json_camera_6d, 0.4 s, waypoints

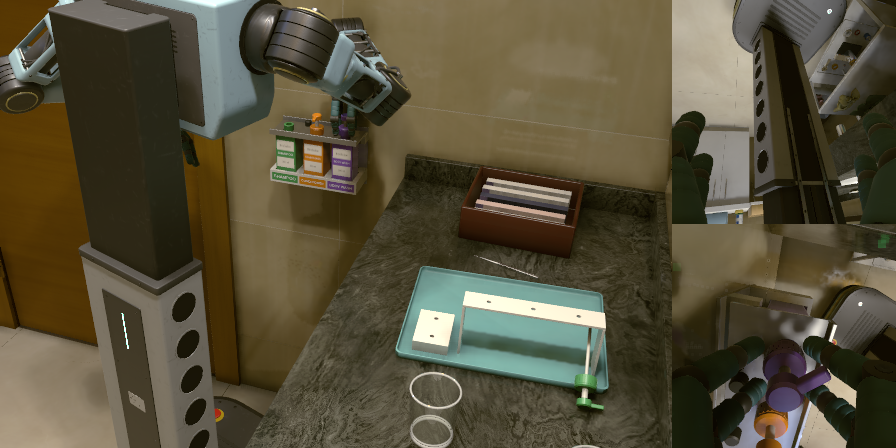R 21 -228 1759, -1 86 51, -13 50 -85, 27, tips 19 -22 131, 19 22 131, -19 22 131, -19 -22 131. L -378 -136 1647, 6 100 -7, 99 -7 -11, 112, tips 19 66 131, 19 -66 131, -19 -66 131, -19 66 131. Base. Camera 1644, 1 -86 -51
{"right": {"position": [0.021, -0.228, 1.759], "rotation": [0.991, 0.073, -0.108, -0.130, 0.504, -0.854], "gripper": 0.027, "thumb": [0.019, -0.022, 0.131], "index": [0.019, 0.022, 0.131], "middle": [-0.019, 0.022, 0.131], "ring": [-0.019, -0.022, 0.131]}, "left": {"position": [-0.378, -0.136, 1.647], "rotation": [0.118, 0.059, 0.991, 0.991, -0.066, -0.114], "gripper": 0.112, "thumb": [0.019, 0.066, 0.131], "index": [0.019, -0.066, 0.131], "middle": [-0.019, -0.066, 0.131], "ring": [-0.019, 0.066, 0.131]}, "base": [0.000, 0.000, 0.000]}

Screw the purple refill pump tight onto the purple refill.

{"right": {"position": [0.023, -0.228, 1.759], "rotation": [0.998, -0.023, 0.062, 0.065, 0.509, -0.859], "gripper": 0.028, "thumb": [0.019, -0.022, 0.131], "index": [0.019, 0.022, 0.131], "middle": [-0.019, 0.022, 0.131], "ring": [-0.019, -0.022, 0.131]}, "left": {"position": [-0.377, -0.136, 1.647], "rotation": [0.118, 0.059, 0.991, 0.991, -0.066, -0.114], "gripper": 0.112, "thumb": [0.019, 0.066, 0.131], "index": [0.019, -0.066, 0.131], "middle": [-0.019, -0.066, 0.131], "ring": [-0.019, 0.066, 0.131]}, "base": [0.000, -0.001, 0.000]}
